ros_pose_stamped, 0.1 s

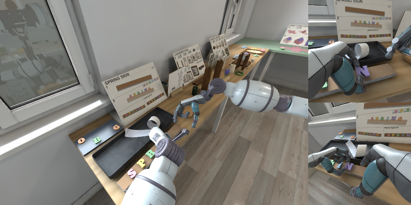R 595 -206 99, -35 59 -73, 92 35 -16, 55, tips 21 6 153, 21 110 155, 8 55 93. L 618 -86 33, 20 -53 -82, -97 -22 -10, 18, tips 24 -30 134, 26 -81 136, 9 -55 81. Base. Camera 252 227 633, 66 -46 -60, -59 -81 -3
right_pose: {position: {x: 0.5948, y: -0.2060, z: 0.0991}, orientation: {x: -0.550, y: -0.749, z: -0.145, w: 0.340}}
right_gripper: {position: 0.0555}
right_thumb: {thumb_x: 0.0211, thumb_y: 0.0062, thumb_z: 0.1532}
right_index: {index_x: 0.0211, index_y: 0.1096, index_z: 0.1546}
right_middle: {middle_x: 0.0085, middle_y: 0.0546, middle_z: 0.0933}
left_pose: {position: {x: 0.6179, y: -0.0855, z: 0.0332}, orientation: {x: 0.736, y: -0.608, z: 0.259, w: 0.146}}
left_gripper: {position: 0.0178}
left_thumb: {thumb_x: 0.0240, thumb_y: -0.0296, thumb_z: 0.1338}
left_index: {index_x: 0.0259, index_y: -0.0809, index_z: 0.1361}
left_middle: {middle_x: 0.0088, middle_y: -0.0548, middle_z: 0.0814}
base: {forward: 0.0000, left: 0.0000, turn_left: 0.000}

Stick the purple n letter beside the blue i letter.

right_pose: {position: {x: 0.5948, y: -0.2059, z: 0.0990}, orientation: {x: -0.550, y: -0.749, z: -0.145, w: 0.340}}
right_gripper: {position: 0.0559}
right_index: {index_x: 0.0211, index_y: 0.1095, index_z: 0.1547}
right_middle: {middle_x: 0.0087, middle_y: 0.0546, middle_z: 0.0936}
left_pose: {position: {x: 0.6165, y: -0.0854, z: 0.0292}, orientation: {x: 0.738, y: -0.605, z: 0.262, w: 0.144}}
left_gripper: {position: 0.0031}
left_thumb: {thumb_x: 0.0237, thumb_y: -0.0314, thumb_z: 0.1324}
left_index: {index_x: 0.0268, index_y: -0.0752, index_z: 0.1341}
left_middle: {middle_x: 0.0088, middle_y: -0.0547, middle_z: 0.0815}
base: {forward: 0.0001, left: -0.0001, turn_left: 0.000}
